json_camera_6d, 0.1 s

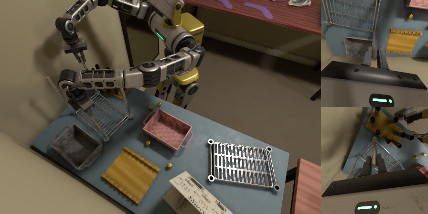R -445 -266 1011, 2 57 82, 96 -25 15, 16. L -323 23 808, 2 57 82, 76 53 -38, 16. Base. Camera 986, -2 -57 -82
{"right": {"position": [-0.445, -0.266, 1.011], "rotation": [-0.286, -0.786, 0.548, 0.958, -0.247, 0.146], "gripper": 0.016}, "left": {"position": [-0.323, 0.023, 0.808], "rotation": [0.655, -0.631, 0.415, 0.755, 0.531, -0.385], "gripper": 0.016}, "base": [0.000, 0.000, 0.000]}

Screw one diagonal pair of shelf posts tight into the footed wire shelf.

{"right": {"position": [-0.444, -0.265, 1.013], "rotation": [-0.486, -0.714, 0.503, 0.873, -0.411, 0.261], "gripper": 0.027}, "left": {"position": [-0.323, 0.025, 0.809], "rotation": [0.484, -0.728, 0.486, 0.875, 0.388, -0.290], "gripper": 0.027}, "base": [0.000, 0.000, 0.000]}
